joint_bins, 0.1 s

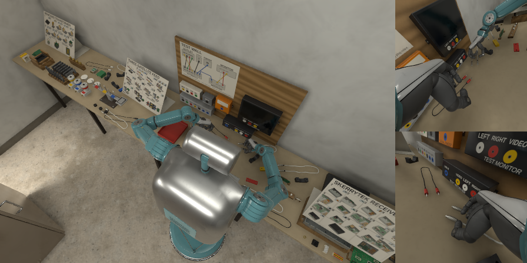R joints 47 20 -58 66 70 -42 4, 530 -35 26, -22 40 -89, 88 48 0, 10, tips 17 29 107, 17 65 108, 6 43 74. L joints 29 60 -32 123 69 -62 17, 406 207 178, -14 -22 -97, -85 53 0, 10, tips 17 -29 107, 18 -65 107, 6 -43 74. Torso joints 364. Base. Camera -278 -174 1418, 45 29 -84, 56 -83 1

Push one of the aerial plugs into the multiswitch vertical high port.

127 125 128 122 129 130 124 27 128 128 128 128 128 128 128 128 128 128 128 128 128 128 128 128 28 128 128 128 128 128 128 128 128 128 128 128 128 128
